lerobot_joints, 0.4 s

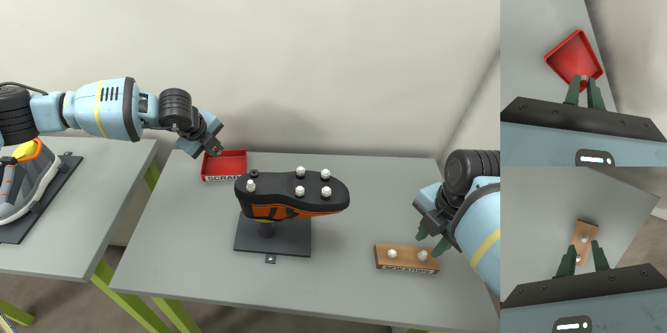R joints 77 30 -68 59 66 -85 -120, 588 -282 80, 0 0 -100, -56 -83 0, 29. L joints 80 43 -84 91 -129 64 132, 579 257 98, 43 1 -90, 88 -22 42, 15. Torso joints 492. Base. Camera 168 -192 638, 54 44 -72, 56 -82 -9
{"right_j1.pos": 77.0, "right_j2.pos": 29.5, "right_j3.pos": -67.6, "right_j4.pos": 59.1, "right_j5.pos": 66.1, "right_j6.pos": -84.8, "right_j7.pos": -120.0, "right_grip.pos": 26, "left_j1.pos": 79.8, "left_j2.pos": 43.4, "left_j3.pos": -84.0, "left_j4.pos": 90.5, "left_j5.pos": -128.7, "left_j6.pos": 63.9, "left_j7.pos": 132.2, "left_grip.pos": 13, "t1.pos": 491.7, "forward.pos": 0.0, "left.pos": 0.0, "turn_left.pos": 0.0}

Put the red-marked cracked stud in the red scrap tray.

{"right_j1.pos": 75.5, "right_j2.pos": 28.5, "right_j3.pos": -67.9, "right_j4.pos": 56.5, "right_j5.pos": 65.2, "right_j6.pos": -82.4, "right_j7.pos": -121.0, "right_grip.pos": 24, "left_j1.pos": 78.0, "left_j2.pos": 41.1, "left_j3.pos": -84.2, "left_j4.pos": 85.7, "left_j5.pos": -129.6, "left_j6.pos": 61.1, "left_j7.pos": 130.9, "left_grip.pos": 7, "t1.pos": 491.6, "forward.pos": 0.0, "left.pos": 0.0, "turn_left.pos": 0.0}
